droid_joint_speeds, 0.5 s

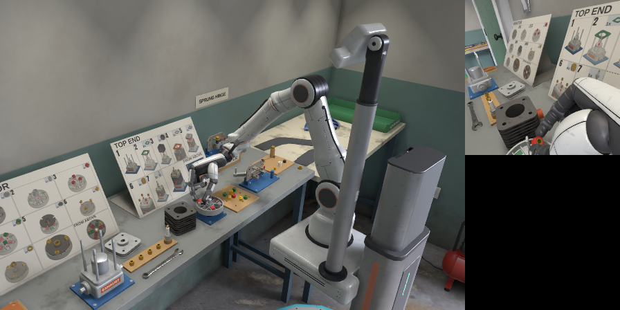R joints -2 21 118 -88 -76 124, 481 258 74, -48 52 -71, 68 73 7, 3, tips 21 49 177, 23 84 178, 9 64 91, -14 60 81, -31 59 73. Torso joints 462. Base. Camera -522 1084 875, 64 -63 -43, -68 -73 5

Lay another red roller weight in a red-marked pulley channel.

[0.00, 0.00, 0.00, 0.00, 0.00, 0.00, 0.96, -0.002, -0.014, 0.002, -0.002, 0.013, 0.003, 0.000, 0.000, -0.007, 0.000, 0.000, -0.003, -0.001, 0.000, -0.003, 0.000, 0.000, 0.000, 0.000]
